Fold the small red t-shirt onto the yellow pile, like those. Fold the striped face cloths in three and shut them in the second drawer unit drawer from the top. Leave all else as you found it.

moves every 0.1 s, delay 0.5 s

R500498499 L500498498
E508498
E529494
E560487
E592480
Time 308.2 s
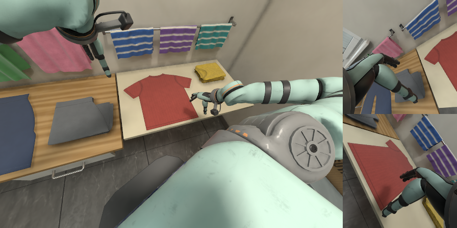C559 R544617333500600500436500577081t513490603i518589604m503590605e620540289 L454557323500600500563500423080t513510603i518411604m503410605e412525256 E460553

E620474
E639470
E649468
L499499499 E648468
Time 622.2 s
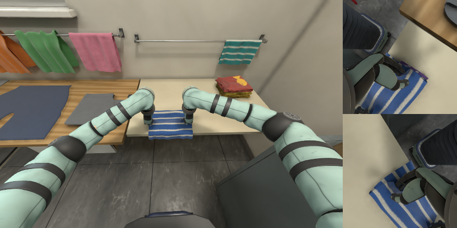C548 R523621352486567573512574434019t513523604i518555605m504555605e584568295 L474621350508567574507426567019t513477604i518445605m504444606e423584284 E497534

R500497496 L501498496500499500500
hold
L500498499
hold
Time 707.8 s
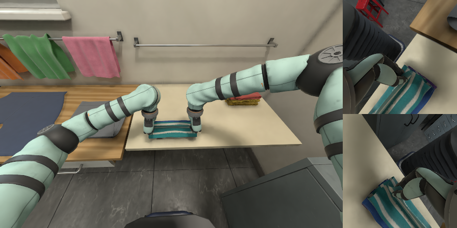C548 R529617330491589546517546413000t512530605i517540605m506539606e575526296 L478616328505588546509453588000t512470605i518460605m505461606e422575288 E497534

R500499505492501499500 L499499505491500501500
R500500505492501498500 L500500504491500501500
R500501504492500498500e489519506 L500500504492500501500
R500501504492500498500e490521505 L499501504492500501500
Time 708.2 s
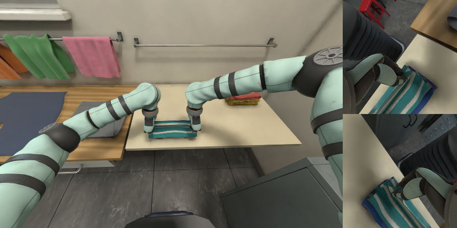C548 R529617331493591540517541410000t512530605i517540605m506539606e574528297 L478617329504591541509459591000t512470605i518460605m505461606e424573289 E497534

R500502504491500498500e488521504 L499501505492499501500
R500503504491500499500e486522504 L500502504492500501500
R499504504492500498500e487528504 L499503504491500501500
R500503504493500498500e490532503 L499503503492500501500
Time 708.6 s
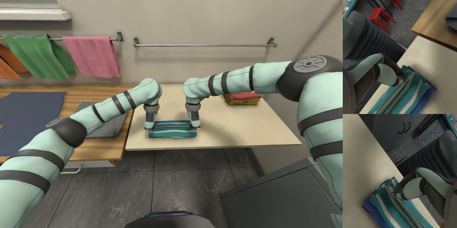C548 R529617333495596528518528406000t512530605i517540605m506538606e570533299 L478618331503596528510472595000t512470605i518460605m505461606e430570292 E497534

R501503502494500499500e492530502 L499503502494500501500
R501502501495500499500e492525500 L500501501496500500500
hold
R500500499 L499498498500500500500
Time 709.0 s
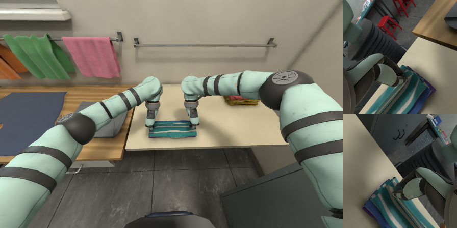C548 R529619335497599514518515403000t512530605i517540605m506538606e565542301 L478620333501599514510486598000t512470605i518460605m505461605e438568293 E497534

hold
hold
hold
hold
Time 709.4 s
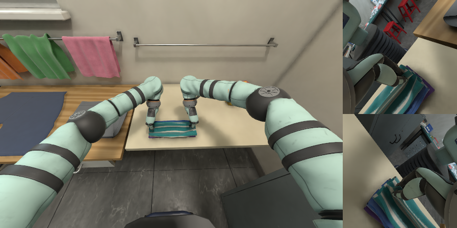C548 R529621336498600507518507402000t512530605i517540605m506538606e563551301 L478621334501600507510493599000t512470605i518460605m505461605e443566293 E497534

L499499498
hold
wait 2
R501498499t502520492i499489495m499495496 L499498499t502480492i498511495m499504497
R501498501501500500500t501506497i501505501m498507500e498507499 L499498501501500500500t501495497i500497500m499492500
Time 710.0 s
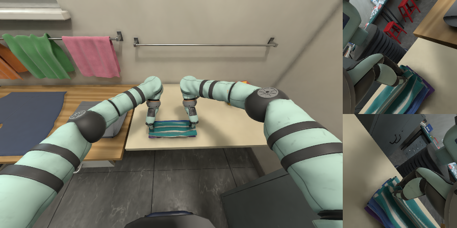C548 R529621336499600507518507402000t512530605i517540605m506538606e563551301 L478621334501600507510492599000t512470605i518460605m505461606e443567293 E497534

R500498501502500500500t501489499i501517502m498522500e498508499 L499497501t501511499i500482501m499482500
R500498501t500483500i500523501m498525501e498507499 L499497501502500500500t501518500i499477501m500479501
R500498501502500500500t500482500i500520499m499519499e497506500 L499498501t500519501i499481500m500485500
R500499502m500510500e497507499 L499499501501500500500t500510500i499488499m500489499
R500497502502501500500t500496500m500504500e497506499 L500497501502500500500
R500498501m500501500e498506499 L500497501m500496500
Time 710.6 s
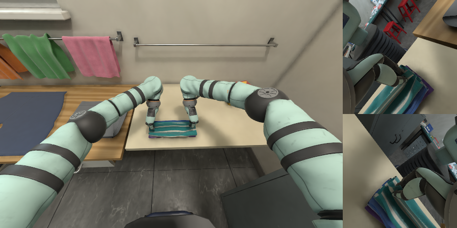C548 R529621337498600508519508402000t512531605i518543606m505542605e564553301 L478621335501600508510492599000t512469604i519458605m503457605e444566293 E497534

R500498501501500501500 L500497501502500500500
R500499501502500501500 L500498500
R500498502 L499498501501500500500
R500498501501500500500 L499498501502500500500
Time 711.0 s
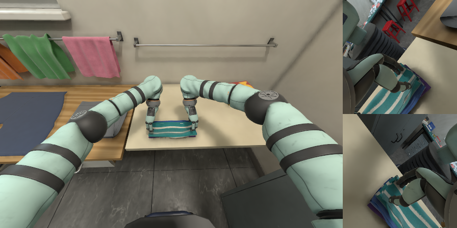C548 R529621338499599510518510402038t513514604i518565605m504565605e564555301 L477621336501599510510490599037t513486605i518436605m503437605e444566294 E497534

hold
R500498499
hold
hold
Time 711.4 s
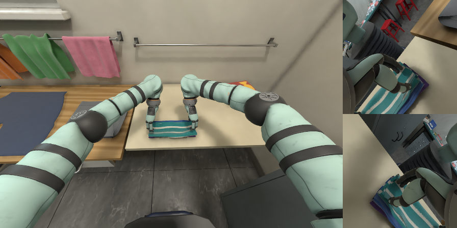C548 R529621340498599513517513402040t512513605i518565605m504565605e564555301 L477620337501599512510488599040t513487604i518434605m503434605e445566294 E497534

R500498498
hold
hold
L499497497
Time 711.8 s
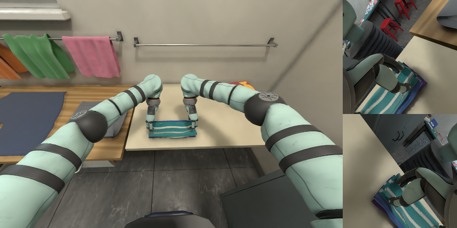C548 R529620340498599513518513402040t512513605i518565605m504565605e564555301 L477620338501599514510486599040t513487604i518434605m503434605e445566294 E497534

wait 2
L500498498
hold
R500495498502500500500 L499495498501500500500
R501488498505500501500 L499489498504500499500
R502482499509500502500 L499483499509500499500
R502479499512500502500 L498479499512499499500
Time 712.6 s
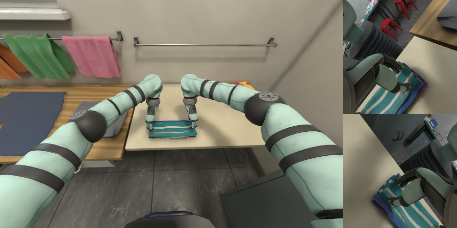C548 R529620340498599513518513402040t512513605i518565605m504565605e564555301 L477620338501599514510486599040t513487604i518434605m503434605e444566294 E497534

R502479498514500502500 L498479498514499498500
R501483498515501502500 L498483498515498498500
R501487498515502503500 L498487498515498499500
R502489498514502503500 L498489498515498499500
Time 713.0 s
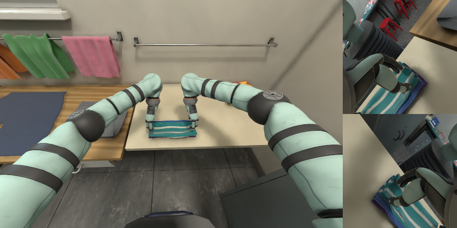C548 R529617340497598519517519403040t512513605i518565605m504565605e570551300 L477617338502598518510482598040t513487604i518434605m503434605e439565294 E497534

R502490498514503502500 L498490498514498499500
R501491498515503502500 L498490498514497499500
R501492498515502502500 L498492497515497499500
R502492498515502502500e514496494 L498492497515498499500
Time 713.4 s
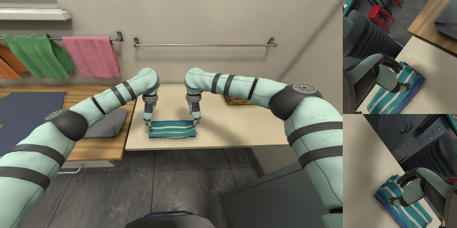C548 R530610341494591540516540410040t512513605i518566605m504565605e581546298 L477610339503592540507460591040t513487604i518434605m503434605e427566292 E497534

R502491496515502502500 L498492497515498500500
R502491494515502502500 L498492495515498500500
R503492493514502502500 L498492493515498500500
R503493492514502501500 L498492491515498500500e492510493
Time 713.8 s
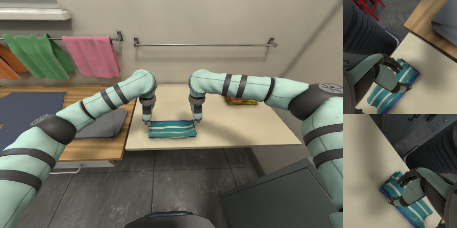C548 R530606341493580560511560421040t512513605i518566605m504565605e589545295 L476605339502580560503440580040t513487604i518434605m503434605e420568290 E497534

R503493490515502501500 L497493489515498501500e492511492
R503494489515503501500 L497494489515497501500
R503495489513502501500 L498495489513498500500
R502496491510501501500 L498496491510498500500
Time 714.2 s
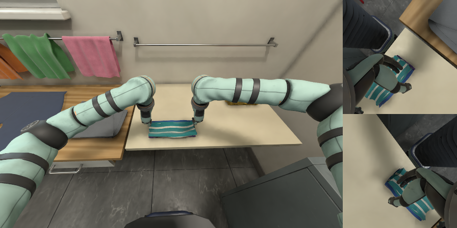C548 R531602340493563577506577437040t512513605i518566605m504565605e595542292 L475602338501564577500423564040t513487604i518434605m503434605e415571287 E497534

R501497494507501501500 L499497494506499500500
R501498497503501500500
R500498499
hold
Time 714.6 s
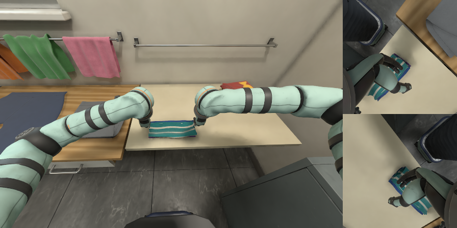C548 R533599337495544589503590456040t512513605i518566605m504565605e599543290 L474599334497545589499411545040t513487604i518434605m503434605e411575284 E497534

hold
hold
hold
L500498500
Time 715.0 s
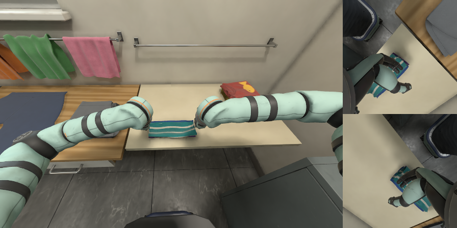C548 R533598335496537593502593463040t512513605i518566605m504565605e600543289 L473598333496538592498407538040t513487604i518434605m503434605e410575284 E497534

hold
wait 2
B499501502
B497502509
B494504519
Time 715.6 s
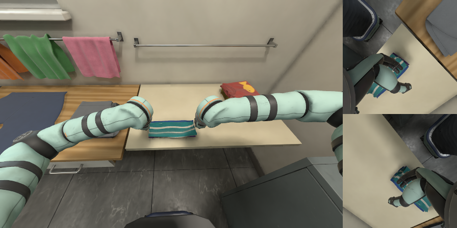C548 R533598335496537593502593463040t512513605i518566605m504565605e600543289 L473598333496538592498408538040t513487604i518434605m503434605e410575284 E497534

B491506529
B488508538
B485510546
B482512554
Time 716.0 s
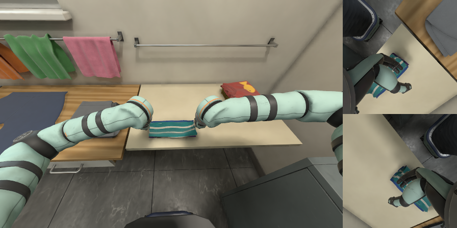C548 R533598335496537593502593463040t512513605i518566605m504565605e600543289 L473598333496538592499408538040t513487604i518434605m503434605e410575283 E497534

B480513561
B478514567
B477515572
B475515576
